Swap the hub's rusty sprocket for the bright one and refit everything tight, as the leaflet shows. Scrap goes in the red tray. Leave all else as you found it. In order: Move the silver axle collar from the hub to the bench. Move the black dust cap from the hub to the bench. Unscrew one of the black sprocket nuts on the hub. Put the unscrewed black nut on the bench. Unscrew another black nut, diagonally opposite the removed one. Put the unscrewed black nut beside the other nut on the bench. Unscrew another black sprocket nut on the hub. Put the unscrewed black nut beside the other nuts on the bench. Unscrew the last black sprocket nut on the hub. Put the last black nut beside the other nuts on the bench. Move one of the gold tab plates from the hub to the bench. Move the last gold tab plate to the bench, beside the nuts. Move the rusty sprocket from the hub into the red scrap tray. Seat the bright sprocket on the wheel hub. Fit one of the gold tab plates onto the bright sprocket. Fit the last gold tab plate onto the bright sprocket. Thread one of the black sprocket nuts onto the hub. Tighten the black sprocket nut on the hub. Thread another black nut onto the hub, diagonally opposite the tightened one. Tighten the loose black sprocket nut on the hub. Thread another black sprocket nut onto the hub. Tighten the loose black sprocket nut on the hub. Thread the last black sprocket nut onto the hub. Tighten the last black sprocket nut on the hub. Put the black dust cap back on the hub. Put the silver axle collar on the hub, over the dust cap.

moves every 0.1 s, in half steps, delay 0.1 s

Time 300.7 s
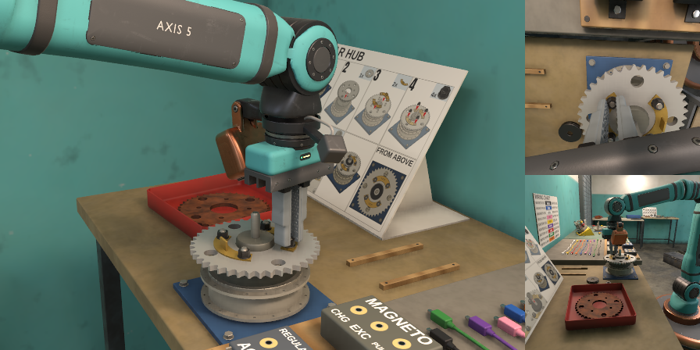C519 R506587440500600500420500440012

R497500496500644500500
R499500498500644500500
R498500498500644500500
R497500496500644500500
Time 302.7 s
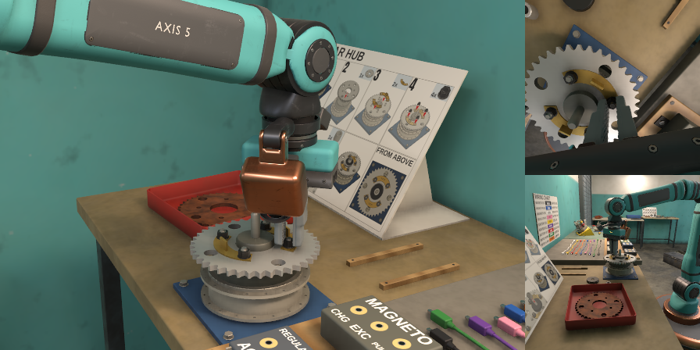C519 R506587440500600500589500455012

hold
hold
hold
hold
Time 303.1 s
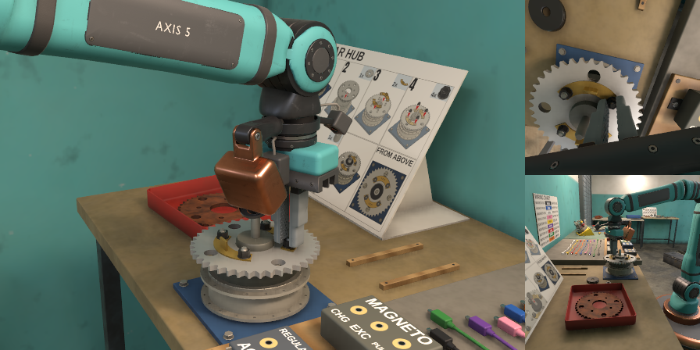C519 R506587440500600500580500440012

R497496500500454500510
R497496500500406500506
R499496498500368500500
R497496499500358500500
R500496498500356500500
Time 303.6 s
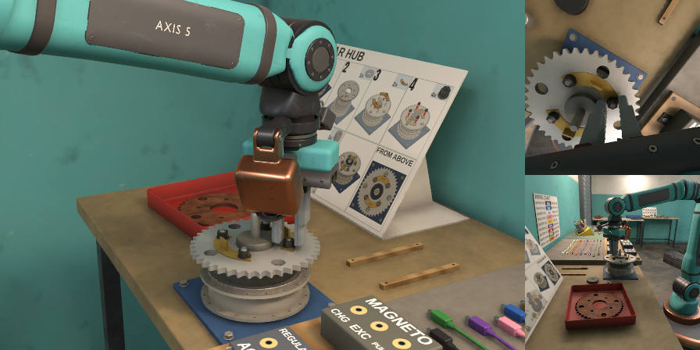C519 R506587440500600500599500487018

R500498500500354500500
R498498498500354500500
R498498499500354500500
R498498499500354500500
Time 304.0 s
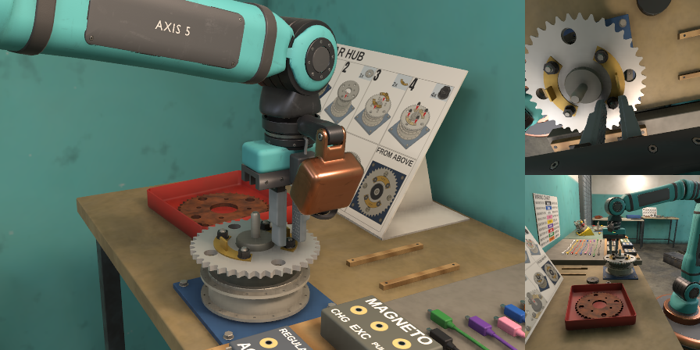C519 R506587440500600500576500565018

R499498499500354500500
R499498498500356500500
R499498498500356500500
R498498498500356500500
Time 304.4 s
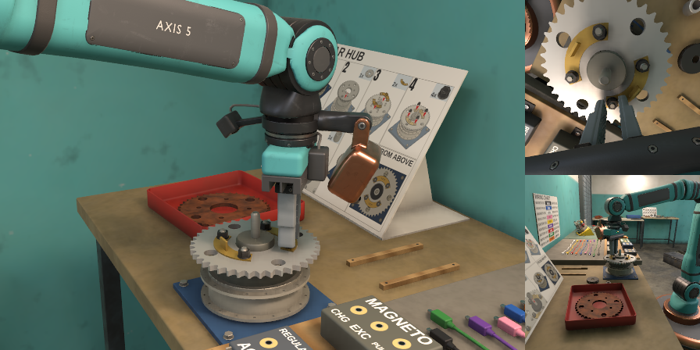C519 R506587440500600500503500600018

R498498498502354500500
R499498498502354501500
R499498497502354501500
R498498499500354500500
